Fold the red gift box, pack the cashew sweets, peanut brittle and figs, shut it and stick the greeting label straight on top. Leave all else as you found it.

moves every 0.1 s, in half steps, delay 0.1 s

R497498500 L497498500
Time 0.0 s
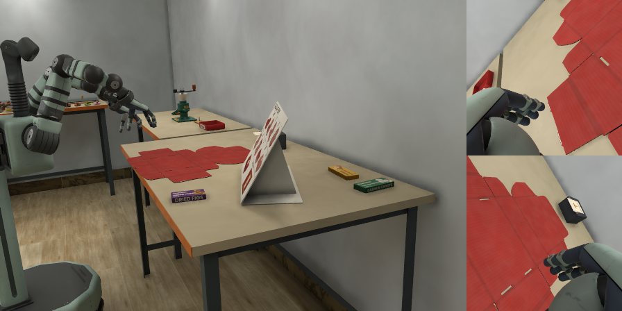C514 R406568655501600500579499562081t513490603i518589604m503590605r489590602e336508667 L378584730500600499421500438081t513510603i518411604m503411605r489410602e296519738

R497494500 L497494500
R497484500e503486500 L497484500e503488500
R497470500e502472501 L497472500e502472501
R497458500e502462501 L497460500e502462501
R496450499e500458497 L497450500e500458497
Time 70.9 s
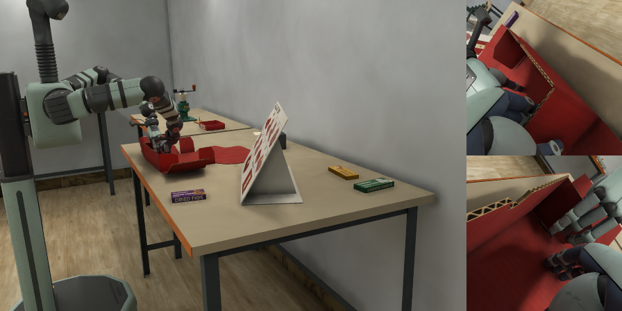C514 R424614699500600504456497590081t513489603i518589604m503592605r489590602e428530616 L406608719500600500456500590013t512467603i518427608m504457606r490443602e341522760

hold
Rt500507502m503493502
hold
Lt502490496m503511494
Rm503492502 Lt501496499m501504498
Lt500499500m500499500
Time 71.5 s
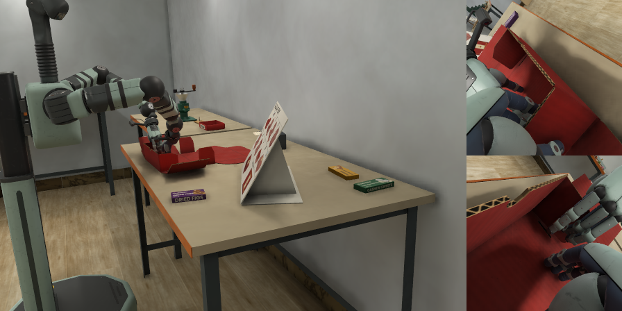C514 R424614699500600504456496590081t513489603i518589604m503591605r489590602e428530616 L405607719500600500456500590013t512468603i518427608m501458605r490443602e340522760

Rt499508502 Lt499500500i500499500r500499500
Rm504491502 L503500500t500499500i500501500
L507470500
L513434502i500502500r500501500
Rt499509502m503491502 L527416510i500502499
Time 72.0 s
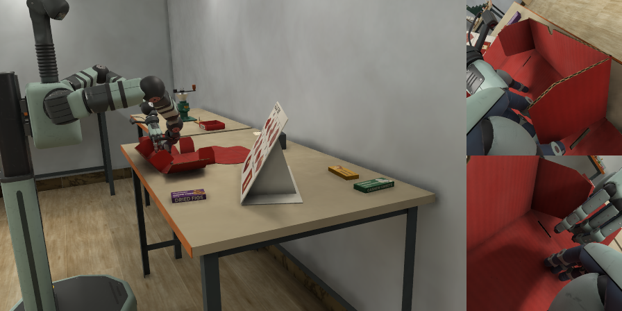C514 R424614699500600504456496590081t513488603i518589604m503591605r489590602e428530616 L407603719500600500455500590014t512469604i517427608m501457605r489441602e340521760

Rm503491502 L542418521t500501500
Rt499509502m502491502 L556432529t500507500i500497499m500497500
L569448534t500509501i500495499m501493500
Rt500510502 L579468541500502500500t500508501i500495499m501491501
Rt500510503 L582488543t500505500m501492500
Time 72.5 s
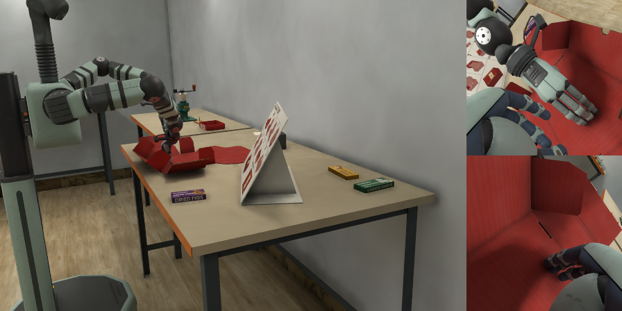C514 R423614699500600504456496590081t512488603i518589604m505589605r489590602e428530616 L421584726500600500456500590023t512475604i518426606m502453605r489442602e345512754

Rm500493502 L578518540t500503500i500499499m501491500
Rt500510503 L565546533i500501500
L539554521
Rt500510502m499493502 L513550510i500502500
L500548503i500503500
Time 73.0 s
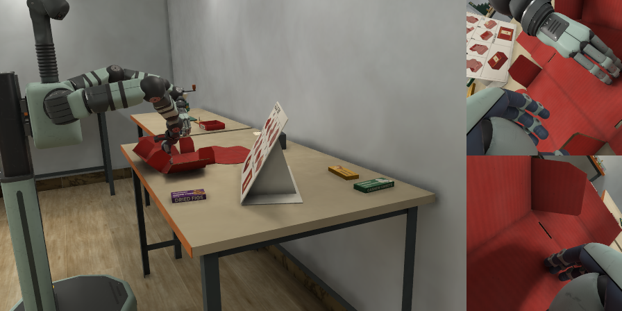C514 R423614699500600504456496589081t512489603i518589604m505589605r489590602e428530616 L437592735500600500457500590032t512479604i518425606m503443605r489442602e362522745

L497548500
Rt501511503m499494502 L500532500500500500500i500503500
Li500503500
Rt501512503 L500502500i500503500
Rm499494502 Li500503500
